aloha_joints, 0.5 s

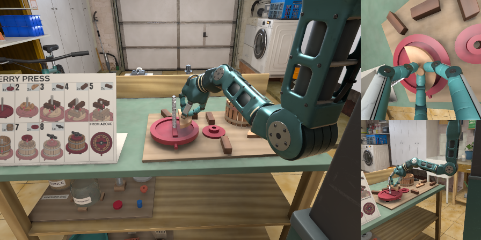R joints -7 -7 109 32 -40 146, 489 111 112, 42 22 -88, -78 -42 -47, 12, tips 0 -14 151, 13 7 151, -12 7 151. Torso joints 770. Base. Camera -198 272 458, 86 -17 -47, -20 -98 0
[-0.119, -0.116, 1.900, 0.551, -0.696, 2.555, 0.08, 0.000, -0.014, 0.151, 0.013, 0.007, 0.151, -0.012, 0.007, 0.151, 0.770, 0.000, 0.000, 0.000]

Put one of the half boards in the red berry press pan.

[-0.138, -0.115, 1.863, 0.555, -0.652, 2.547, 0.00, 0.000, -0.010, 0.149, 0.004, 0.003, 0.147, -0.004, 0.004, 0.147, 0.770, 0.000, 0.000, 0.000]
